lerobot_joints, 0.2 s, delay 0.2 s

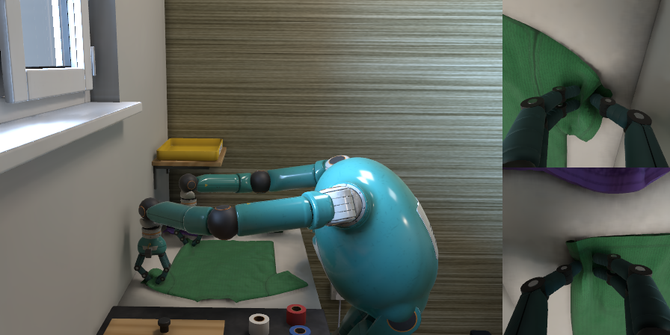R joints 97 30 -52 54 -111 96 28, 640 -95 16, 0 1 -100, -98 -21 0, 15, tips 0 -15 142, 12 18 144, -12 18 144. L joints 98 51 -69 60 -93 86 42, 645 243 15, 0 -1 -100, 98 20 0, 14, tips 0 14 142, 12 -17 144, -12 -17 144. Torso joints 398. Base. Camera 38 1616 702, 20 -96 -21, -98 -21 1
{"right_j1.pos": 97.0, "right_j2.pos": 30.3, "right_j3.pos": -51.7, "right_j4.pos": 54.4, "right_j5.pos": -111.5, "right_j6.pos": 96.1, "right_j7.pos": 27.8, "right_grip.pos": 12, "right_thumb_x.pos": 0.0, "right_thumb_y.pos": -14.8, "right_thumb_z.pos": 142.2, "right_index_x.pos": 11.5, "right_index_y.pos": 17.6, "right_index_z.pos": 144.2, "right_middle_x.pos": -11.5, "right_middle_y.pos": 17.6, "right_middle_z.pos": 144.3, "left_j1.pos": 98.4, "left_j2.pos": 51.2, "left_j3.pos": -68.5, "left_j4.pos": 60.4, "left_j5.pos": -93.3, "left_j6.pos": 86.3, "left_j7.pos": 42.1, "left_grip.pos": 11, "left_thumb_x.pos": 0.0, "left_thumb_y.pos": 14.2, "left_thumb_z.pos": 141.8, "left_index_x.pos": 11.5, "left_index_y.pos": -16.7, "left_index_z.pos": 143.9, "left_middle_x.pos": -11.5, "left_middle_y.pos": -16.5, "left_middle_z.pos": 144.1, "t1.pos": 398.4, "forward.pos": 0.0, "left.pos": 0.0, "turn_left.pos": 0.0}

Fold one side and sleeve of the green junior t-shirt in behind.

{"right_j1.pos": 96.3, "right_j2.pos": 30.7, "right_j3.pos": -51.7, "right_j4.pos": 55.5, "right_j5.pos": -111.6, "right_j6.pos": 95.9, "right_j7.pos": 28.4, "right_grip.pos": 4, "right_thumb_x.pos": 0.0, "right_thumb_y.pos": -9.9, "right_thumb_z.pos": 142.4, "right_index_x.pos": 11.5, "right_index_y.pos": 12.1, "right_index_z.pos": 144.1, "right_middle_x.pos": -11.5, "right_middle_y.pos": 11.7, "right_middle_z.pos": 143.2, "left_j1.pos": 98.0, "left_j2.pos": 51.6, "left_j3.pos": -68.6, "left_j4.pos": 61.4, "left_j5.pos": -93.4, "left_j6.pos": 85.9, "left_j7.pos": 42.6, "left_grip.pos": 5, "left_thumb_x.pos": 0.0, "left_thumb_y.pos": 11.9, "left_thumb_z.pos": 143.7, "left_index_x.pos": 11.5, "left_index_y.pos": -13.2, "left_index_z.pos": 145.1, "left_middle_x.pos": -11.5, "left_middle_y.pos": -11.4, "left_middle_z.pos": 144.5, "t1.pos": 398.3, "forward.pos": 0.1, "left.pos": 0.0, "turn_left.pos": 0.0}
